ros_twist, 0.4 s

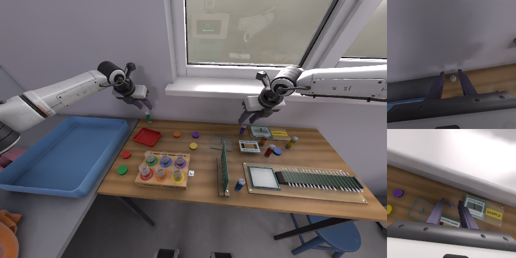R 618 -219 100, 42 7 -91, 15 -99 0, 42. L 700 280 106, 53 -3 -85, -6 -100 0, 43. Base. Camera 152 4 490, 72 3 -70, 5 -100 0

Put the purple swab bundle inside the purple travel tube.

right_twist: {linear: {x: -0.002, y: -0.001, z: -0.045}, angular: {x: 0.00, y: 0.00, z: 0.00}}
right_gripper: {position: 0.018}
left_twist: {linear: {x: 0.000, y: 0.000, z: 0.000}, angular: {x: 0.00, y: 0.00, z: 0.00}}
left_gripper: {position: 0.043}
cmd_vel: {linear: {x: 0.000, y: 0.000}, angular: {z: 0.000}}
